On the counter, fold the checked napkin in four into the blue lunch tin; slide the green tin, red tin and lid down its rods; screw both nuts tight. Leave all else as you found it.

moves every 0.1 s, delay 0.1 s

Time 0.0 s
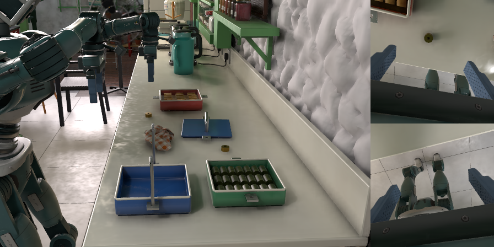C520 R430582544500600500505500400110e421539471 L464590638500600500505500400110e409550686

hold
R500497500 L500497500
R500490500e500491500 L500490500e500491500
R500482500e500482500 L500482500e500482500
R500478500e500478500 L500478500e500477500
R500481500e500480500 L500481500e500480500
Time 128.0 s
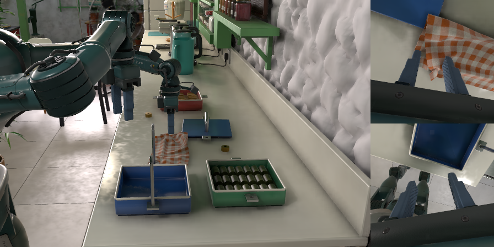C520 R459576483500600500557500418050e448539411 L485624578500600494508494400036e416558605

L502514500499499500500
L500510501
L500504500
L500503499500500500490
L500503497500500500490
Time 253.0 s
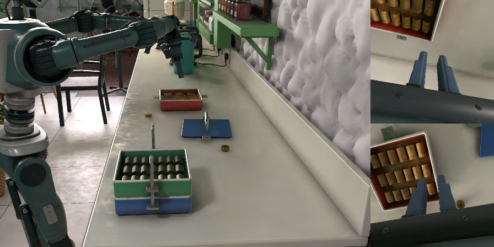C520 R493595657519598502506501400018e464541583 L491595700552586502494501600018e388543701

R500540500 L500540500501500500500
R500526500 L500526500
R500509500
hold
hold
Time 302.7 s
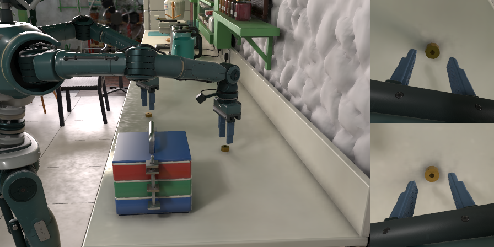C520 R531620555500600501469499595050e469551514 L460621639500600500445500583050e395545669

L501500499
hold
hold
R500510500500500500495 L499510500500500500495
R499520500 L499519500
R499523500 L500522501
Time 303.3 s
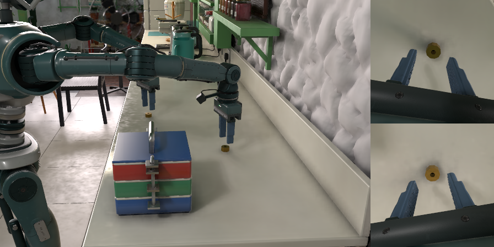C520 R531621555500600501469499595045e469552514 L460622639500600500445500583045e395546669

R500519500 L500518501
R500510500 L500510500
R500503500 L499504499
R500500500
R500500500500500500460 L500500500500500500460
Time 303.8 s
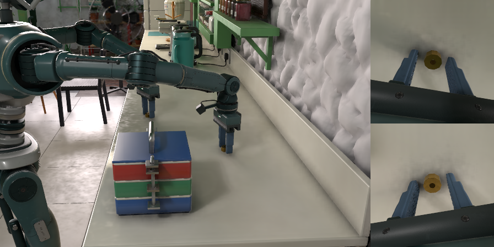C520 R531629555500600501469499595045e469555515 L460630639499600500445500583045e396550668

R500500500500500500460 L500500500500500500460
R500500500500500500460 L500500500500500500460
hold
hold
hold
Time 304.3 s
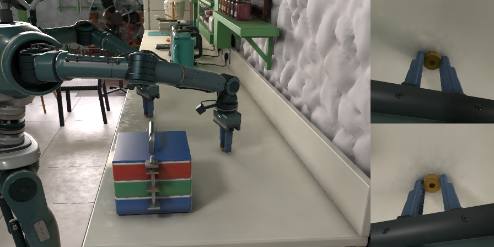C520 R531629555500600501469499595026e469555515 L460630639499600500445500583025e396550668

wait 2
R500479500e499486498 L500478500
R500458500 L500457500e495473502
R500445500 L500446500
R499447499 L499448500
R500448500 L500449500
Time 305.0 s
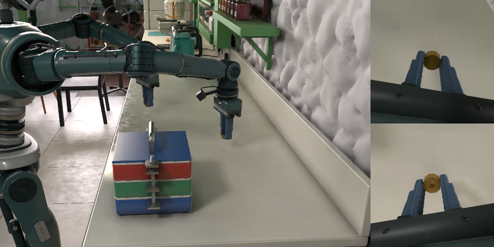C520 R531615554500600501469499595026e468548514 L460615639500600500445500583025e394542669

R500450501 L500450500
R499452502500497501500 L500452500500498500500
R497456503500492501500 L500456499500497500500
R496463505500486500500 L500463498500494501500
R494470507500480500500 L501470497500491501500
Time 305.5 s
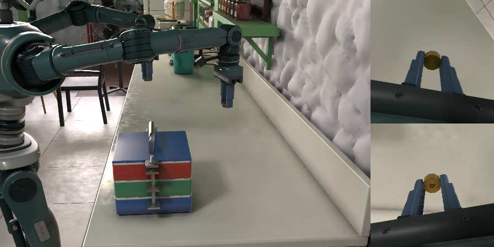C520 R530589555500600501464499593026e467538514 L460590639500600500443500582025e391530668

R492478510500472500500 L501478497500487500500
R491484513500465500500 L501485496500484500500
R489491515500459500500 L501491495500481500500
R487496516500455500500 L502496495500479500500
R486499516500453500500 L502499495500478500500
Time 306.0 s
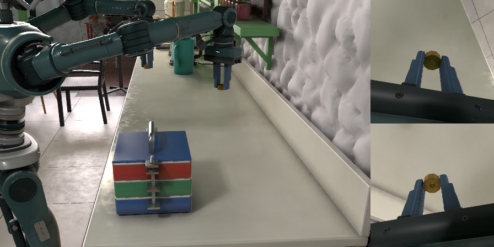C520 R526578560500600501421499561026e466535515 L460579637499600500425499566025e391525664

R486500516500451500500e499497500 L501499495500478500500
R486499516500451500500 L501499495500478499500
R486499517500451500500 L501499495500477499500
R486499517500451500500 L501499494500477500500
R486499517500451501500 L502499494500478500500
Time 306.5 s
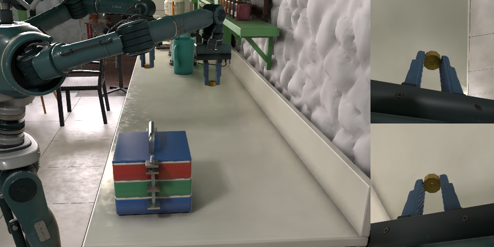C520 R518578569500600501403500477026e466534515 L461578635499600500405500530025e391523662

R486499517500451501500 L502499495500478500500
R486499517500451500500 L501499495500478500500
R486499517500451500500 L501499494500478500500e500494493
R486499517500451500500 L501499495500478500500e500493493
R486499517500451500500 L501499495500477500500
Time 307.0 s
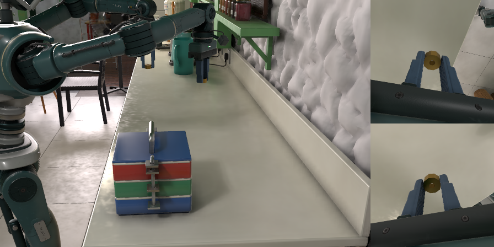C520 R511577578500600501457500410026e467535518 L462578632499600500401499490025e392521658

R486500517500451500500 L501499495500477500500
R486499517500451500500e500498507 L501499494500478500500
R486499517500451500500 L502499494500478500500
R486498517500451500500 L501499494500478500500
R487500515500454500500 L501499495500479499500
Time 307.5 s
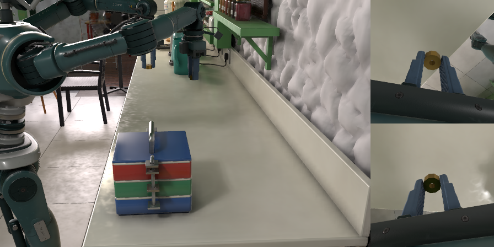C520 R503577587500600501543501410026e467534522 L462578629499600500413499451025e393519655

R492499509500471500500 L501499497500487499500
R497500503500489500500 L500499499499495500500
L500500500
R500500500 L500500501500500500500
B500500499
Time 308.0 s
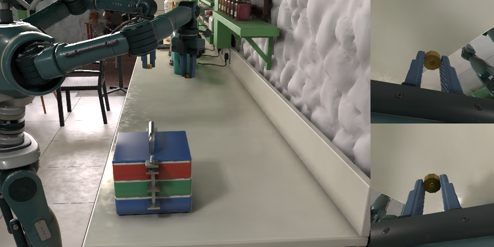C520 R500577591500600501578500437026e468535524 L463577627499600499425499434025e393518653

L500500500 B500498494
B499493483
B498488470
B497484457
R500500498501499500500 B496481447
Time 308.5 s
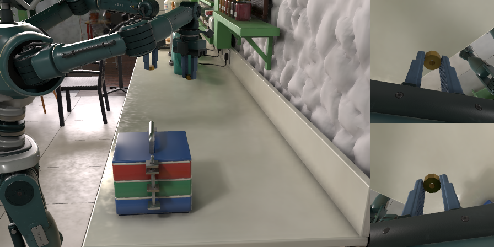C520 R501577582500600500575500433026e466535516 L466578620499600499422499438025e398518649

B495477438
B494475431
B493473425
B493472422
L499499500 B493471421
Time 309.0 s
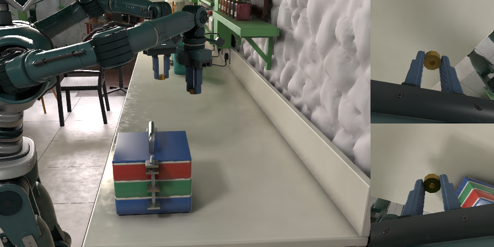C520 R503577535500600501558501418026e454535479 L478578580499600500409499457025e418518624

B494471422
R500500500 B494472425
B494475430
B495478437
B496481446
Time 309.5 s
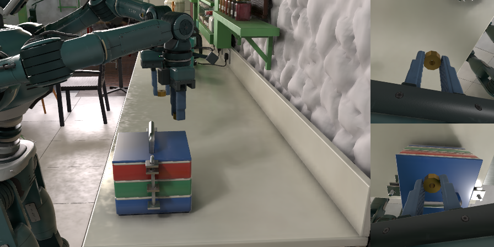C520 R491577480501600501533501406026e428535440 L479578530499600500401499484025e434518590

B497484457
B498488469
B499493481
hold
hold
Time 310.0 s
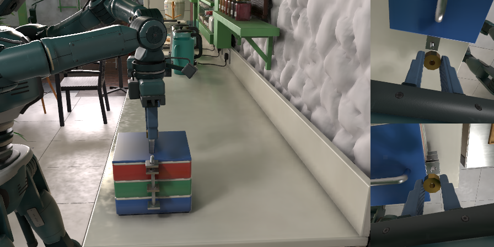C520 R479577453501600501519501402026e411535423 L474577505499600500400499499025e438518570

hold
hold
hold
R500508499 L500508500
R500515500 L500515500
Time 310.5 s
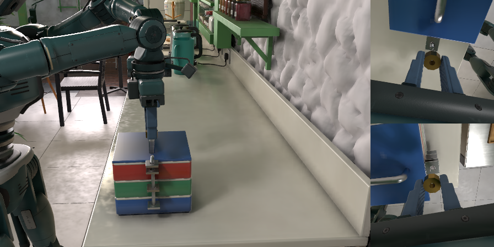C520 R479577453501600501519501402026e411535423 L474577505499600500400499499025e438518570

R500518499 L500518500
R500516499 L500516500
R499515500 L500515500
R499513500 L500513500
R500508500 L500508500
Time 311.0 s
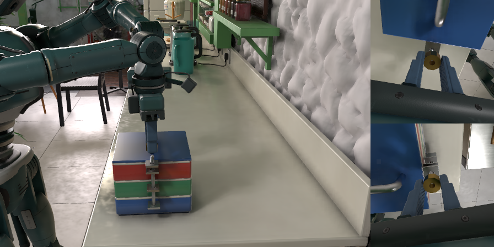C520 R479585453501600501519501402026e411539421 L474586505499600500400499499025e440521571

hold
hold
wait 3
R500499501 L500499501
hold
hold
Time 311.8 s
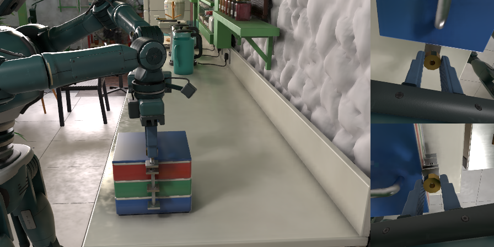C520 R479587453501600501519501402026e411540421 L474588505499600500400499499025e440522571

L500500500
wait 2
R501501500 L500501500
R501502500 L501502500
R500503500 L501503500
R500503500 L500504500
R500503500 L500504500
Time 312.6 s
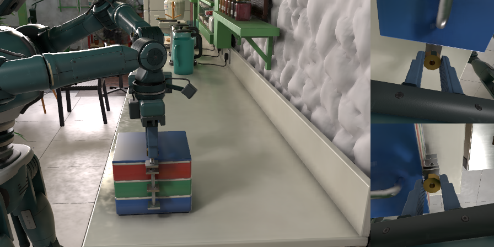C520 R479588453501600501519501402026e411540421 L475588505499600500400499499025e440522571

R500504500 L500505500
hold
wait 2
L501504500
L501503501
hold
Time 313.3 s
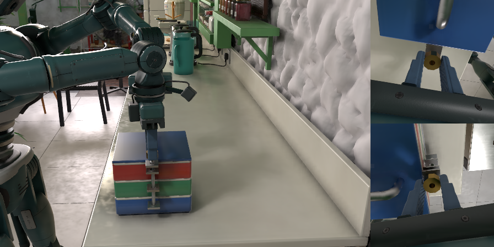C520 R479589453501600501519501402026e411541421 L475589505499600500400499499025e441522571

hold
L500503502
hold
L499503501
hold
L498499499
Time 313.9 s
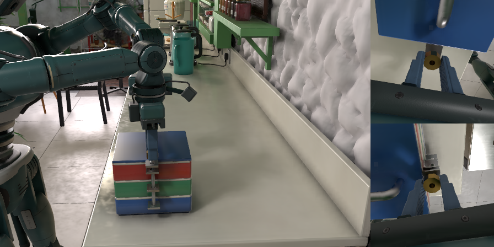C520 R479589453501600501519501402026e411541421 L475589506499600500400499499025e441522571

L499499498
hold
L500500498
L500500498
L501500498
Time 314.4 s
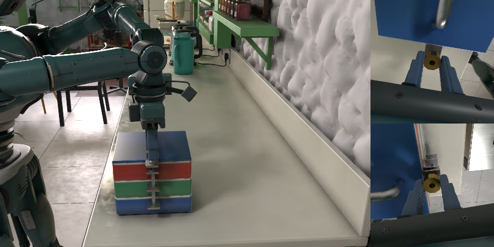C520 R479589454501600501519501402026e411540421 L475589506499600500400499498025e441522571

hold
L502500498
L502500499
L502500500
L501501500
L500501499
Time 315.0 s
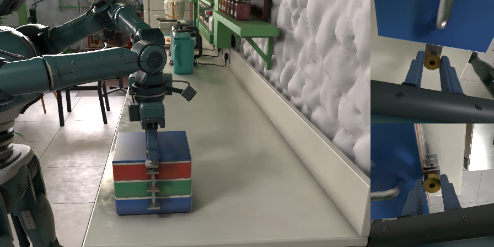C520 R479589454501600501519501402026e411540421 L475589506499600500400499499025e441523571

L500501499
hold
hold
R500502500 L500503500
R500505500 L500505500
R500506500 L500506500
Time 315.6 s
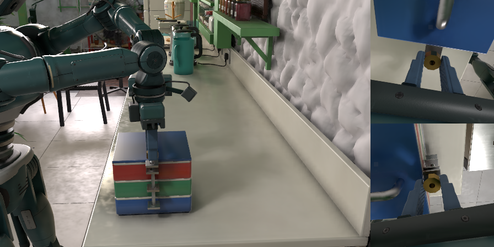C520 R479589454501600501519501402026e411541421 L475590506499600500400499499025e441523571

R500506500500504500500 L500505500500504500500
R500503500500523500500 L500503499500523500500
R501501500500543500500 L500502499500543500500
R501501500500554500500e499494501 L500502499500554500500
R501501500500556500500 L500502499500557500500
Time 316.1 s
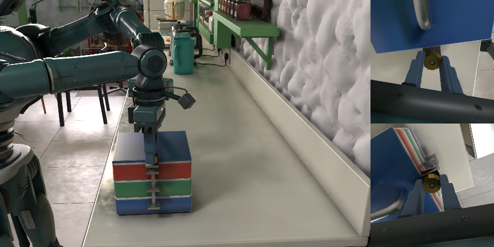C520 R479591454501600501478501403026e411541421 L475592506499600500408499538025e442525572

R501501500500557500500 L500502499500558500500
R500501500500557500500 L500501499500558500500
R500501500500557500500 L500501500500557500500
R500501500500557500500 L500501500500557500500
R500501500500556500500e500494502 L500501500500557500500
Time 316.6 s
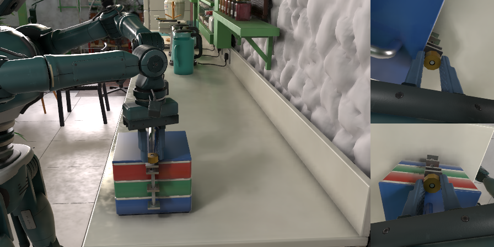C520 R479591454500600500405500469026e411539422 L475592506499600500485500599025e444530574

R500501500500556500500 L500501500500557500500
R500501500500557500500 L500501500500557500500
R500500500500557500500 L500501500500557500500
R500500500500557500500 L500501500500557500500
R500500500500557500500e499494501 L500501500501557500500
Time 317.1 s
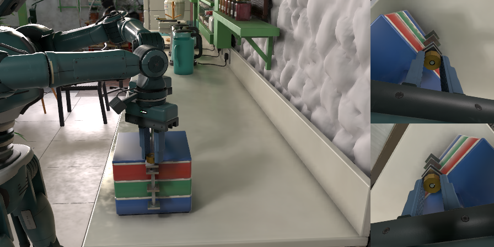C520 R480591454500600500424500566026e411537422 L475592506499600500578501563025e446534575

R500500500501557500500 L500501500501557500500
R500500500500557500500 L500501500500557500500
R500500500500556500500 L500501500500556500500
R500500500501556500500e499495501 L501501500500556500500
R500500500500557500500 L501501499500557500500
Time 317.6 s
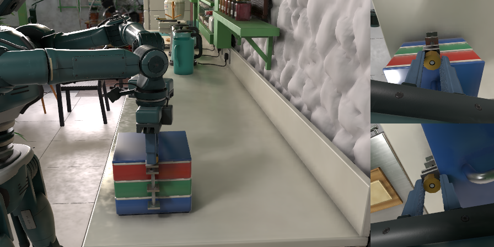C520 R480591454500600501517499599026e411535423 L475592506499600500594501467025e447537575

R500500500500557500500 L501501499500557500500e500502499
R500500501501557500500 L501501499500557500500
R500500501501556500500e499492502 L500501499500556500500
R500500501500557500500 L500501499500557500500
R500500501500557500500 L500501499500557500500
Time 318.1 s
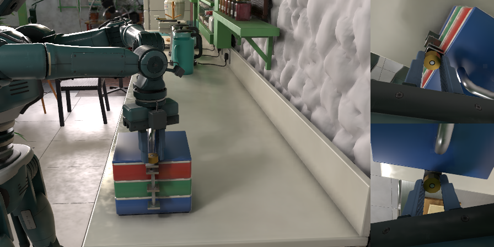C520 R479591454500600501593499536026e411532424 L475592506499600500520500402025e447539575

R500500501501557500500 L500501499500557500500
R500500501501553500500 L500501499500553500500
R500499501501534500500 L500501499500534500500
L500501499500513500500
hold
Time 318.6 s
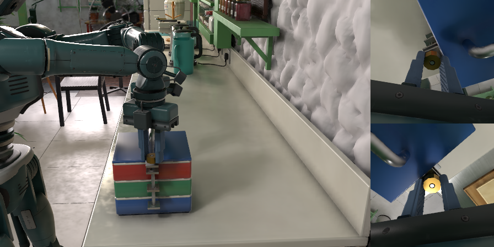C520 R479592454500600501590500457026e410530424 L475592506499600500442499418025e448541575

hold
R501500501500500500511 L500501499500500500512
hold
R500500500
hold
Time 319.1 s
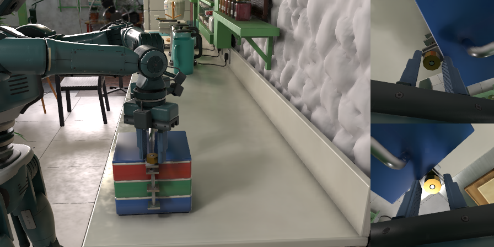C520 R480591454500600501590500456037e410529425 L475592506499600500442499419037e448541575

R500500499500496500500 L500500500500496500500
R500500500500477500500 L500499500500477500500
R500500500500456500500e500503499 L500499500500456500500
R500500500500445500500 L500499500500445500500
R500500500500443500500 L499499501500443500500
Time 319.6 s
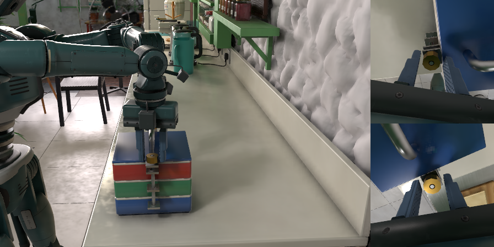C520 R479591454500600501600500497037e410530424 L475592506499600500480500402037e448541575

R500500500500444500500 L500499501500444500500
R500500499500444500500 L500500500500444500500
R500500500500443500500e500503498 L500500500500443500500e498492498
R500501500500443500500 L500500500500444500500
R500500500500444500500 L500500500500444500500
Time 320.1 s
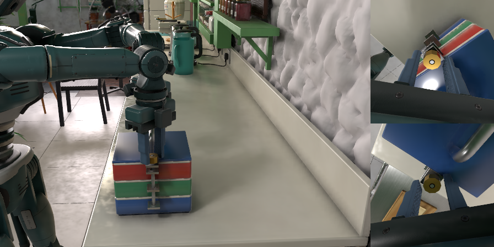C520 R479591454500600501554499584037e411533423 L475592506499600500574501432037e447538575

R500500500500444500500 L500500500500443500500
R500500500500443500500 L500500500500443500500
R500500500500443500500 L500500500500444500500
R500500500500443500500e499502499 L500500500500443500500
R500501500500444500500 L500499500500443500500
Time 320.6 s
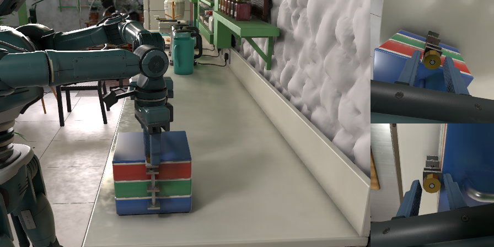C520 R479591454499600500456499590037e411536423 L475592506498600500596502528037e447536575

R500500500500444500500 L500500500500443499500
R500500500500443500500 L500500500500444500500e497490498
R500500500501443500500 L500500500500444500500
R500500500500444500500 L501499500500443500500
R500500500500444500500 L500500500500444500500
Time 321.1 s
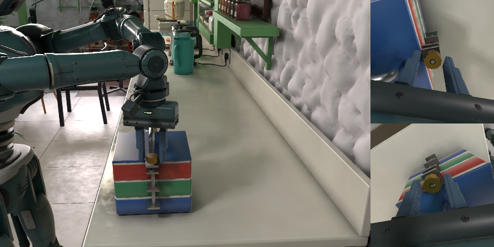C520 R479591454500600501400500508037e411538422 L475592506499600500525500597037e445532574

R500500500500443500500e500500500 L500500500500444500500
R500501500500443500500 L500500500500443500500
R500500500500443500500 L500500500500443500500
R500500500500444500500 L500499499500444500500
R500500500500444500500 L500500500500444500500
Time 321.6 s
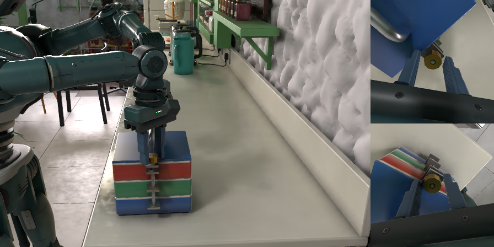C520 R479591454501600500442501419037e411540421 L475592506499600500430499572037e444528573

R500500500500443500500 L500500500500443500500
R500500500500447500464 L500500500500447500463
R500500500500467500500e500499500 L500500500500466500500
R500500500500487500500
hold
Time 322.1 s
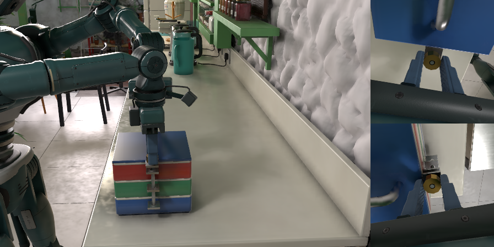C520 R479592454501600501518501402026e411542421 L475592506499600500400499498026e442524571

R500500500500504500500 L501500500500504500500
R500500500500523500500 L500500500500523500500
R500500500500543500500 L500500500500544500500
R500500500500554500500 L501500500500555500500
R500500500500557500500e501495502 L501500500500556500500
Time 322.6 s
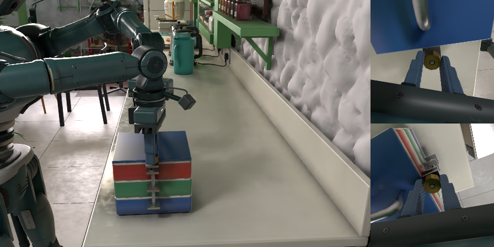C520 R479592454501600501478501403026e411541421 L475592506499600500408499540026e443526572

R500499500500557500500 L501500500500556500500
R500499500500556500500 L501500500500556500500e502505503
R500499500500557500500 L501500500500557500500
R500499500500557500500 L501500500500557500500
R500499500500557500500 L501500499500557500500
